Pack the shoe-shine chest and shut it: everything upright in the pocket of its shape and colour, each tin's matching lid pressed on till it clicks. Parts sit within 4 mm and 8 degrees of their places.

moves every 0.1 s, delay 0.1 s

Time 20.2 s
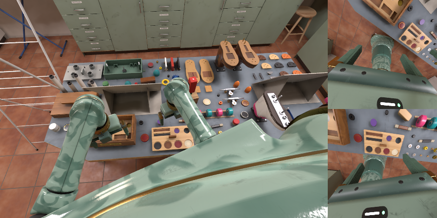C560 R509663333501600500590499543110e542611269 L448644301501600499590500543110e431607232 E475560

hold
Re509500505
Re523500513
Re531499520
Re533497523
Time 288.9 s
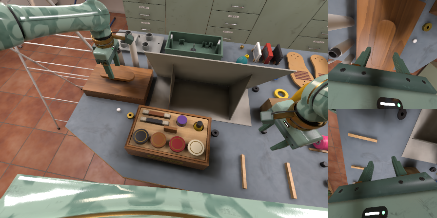C559 R577614293500600500474500597051e632552246 L447618367500600499483499402063e409541310 E506559

L503515502
L501519501501501500500
L500518500
L500512500
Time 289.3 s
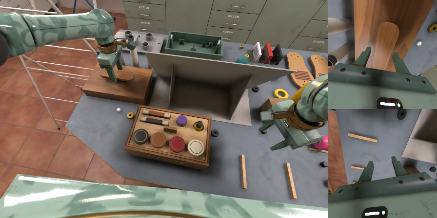C559 R577614293500600500474500597051e632552246 L448625368500600500481500402063e411545310 E506559

L500506500
hold
hold
L500499499500500500473
hold
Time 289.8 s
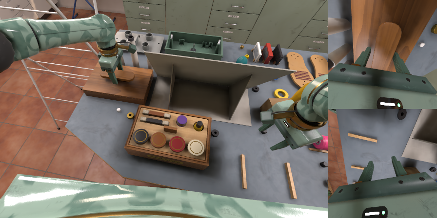C559 R577614293500600500474500597051e632552246 L448627368500600500481500402063e412546310 E506559

hold
hold
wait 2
L499493500
L497486499e495489500
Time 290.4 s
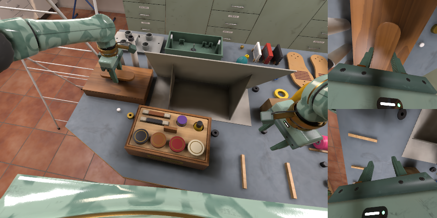C559 R577614293500600500474500597051e632552246 L448626368500600500481500402048e411546310 E506559

L495475497e489482498
L494465494e484478496
L493460488e478475492
L492462479
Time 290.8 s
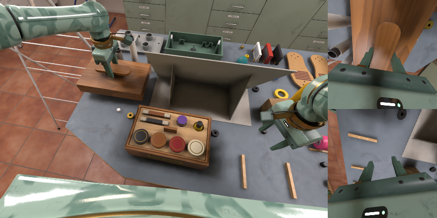C559 R577614293500600500474500597051e632552246 L445613365500600500481500402048e405537308 E506559

L491467468500501499500
L491472459
L491474454499501499500
L492476453
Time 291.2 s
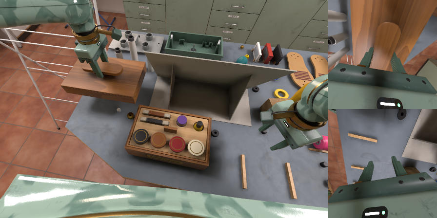C559 R577614293500600500474500597051e632552246 L441601350501600501480501402048e390529299 E506559

L497477452499501499500
L503478452
L514480454e488486487
L524484458e500486498
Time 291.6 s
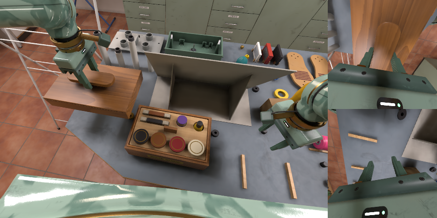C559 R578614293500600500474500597051e632552246 L443592330502600501480501402048e382524291 E506559

L534488465e511487509
L541492471e521488518
R500500500 L546495477e531488524
L548498480e538489526
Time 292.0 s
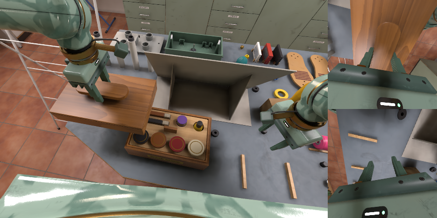C559 R577614293500600500474500597051e632552246 L460589317501600500479501402048e390519298 E506559

L549498482e543490525
L549498482e546492523
L549498483e548493520
L549499483501500499500e550491516
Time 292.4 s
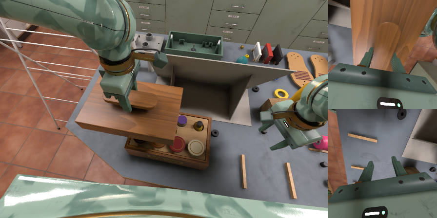C559 R577614293500600500474500597051e632552246 L481589310502600500479500402048e410515308 E506559

L548499483e551492512
L546499483e549496509
L537505486500501500500
L526511491
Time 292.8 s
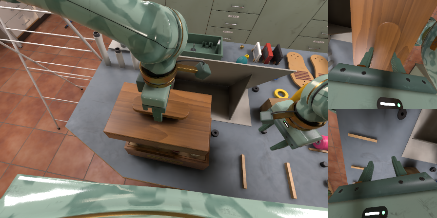C559 R577614293500600500474500597051e632552246 L500590303502600501479501402048e430513312 E506559

L514515495
L505516498
L500510499
L500502499
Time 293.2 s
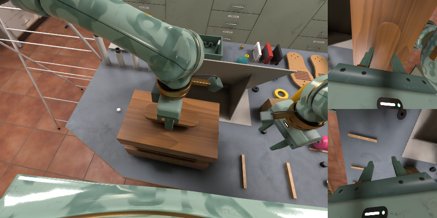C559 R577614293500600500474500597051e632552246 L504597302502600500479501402048e435517314 E506559

L500499499
hold
hold
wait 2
L501505500
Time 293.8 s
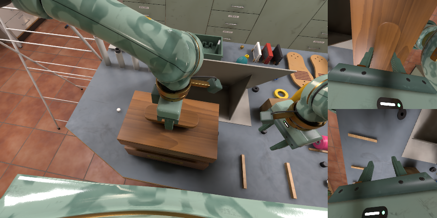C559 R577614293500600500474500597051e632552246 L504597302502600500479501402048e435518314 E506559

L501512501500499501500
L500516500
L500516499
L500510499
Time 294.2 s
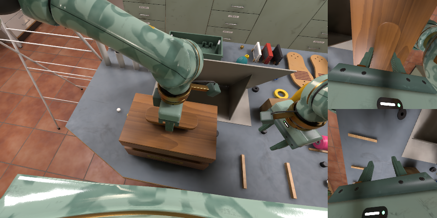C559 R577614293500600500474500597051e632552246 L504603302501600500479501402048e437522315 E506559

hold
hold
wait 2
L500499500
hold
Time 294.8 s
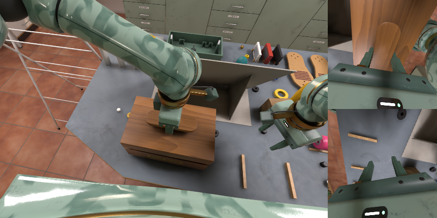C559 R577614293500600500474500597051e632552246 L505605302501600500479501402048e437523315 E506559

hold
hold
L500499499500501501500
L500501499
L500502499
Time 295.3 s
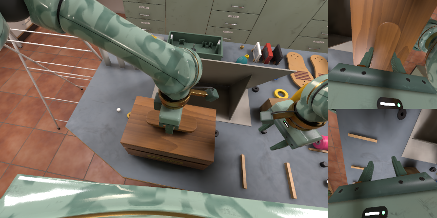C559 R577614293500600500474500597051e632552246 L505606302500600500479500402048e438523315 E506559

L500502499
L500503500
L500503500
L500503499
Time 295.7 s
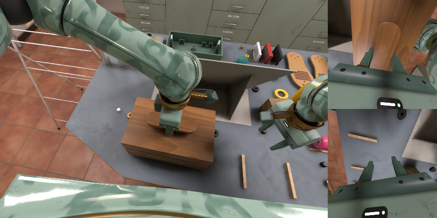C559 R577614293500600500474500597051e632552246 L505608302500600500479500402048e438525315 E506559

L500502499
hold
L499499500
hold
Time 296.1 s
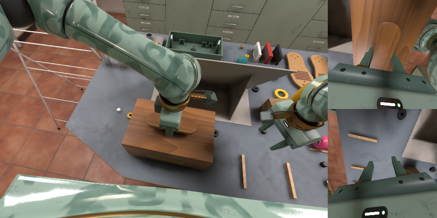C559 R577614293500600500474500597051e632552246 L505608302501600500479500402048e438526315 E506559

L500499500501500501500
hold
hold
L499500499500500500510
hold
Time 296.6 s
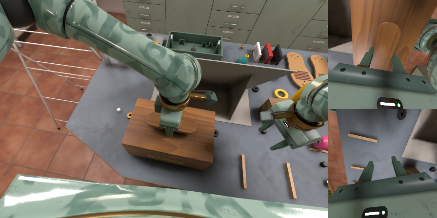C559 R577614293500600500474500597051e632552246 L505608302500600500478500402048e438526315 E506559

hold
L500500500
L500497500
L500492500
